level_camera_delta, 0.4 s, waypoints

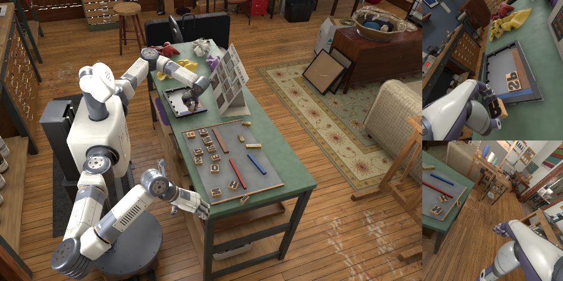R -47 980 633, 0 100 0, 100 0 7, 96, tips 15 -12 123, 21 106 124, 4 106 125, -13 107 122, -28 104 102. L -75 1163 1465, 6 100 -6, 72 -8 -69, 37, tips 15 -20 124, 24 -72 126, 6 -73 125, -10 -42 56, -22 -42 51. Base. Camera 1249, 2 70 71, 100 -3 0

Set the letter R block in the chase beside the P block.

R500500500 L489500573500433499485t502483496i499510498m500508498r500500500l501500500
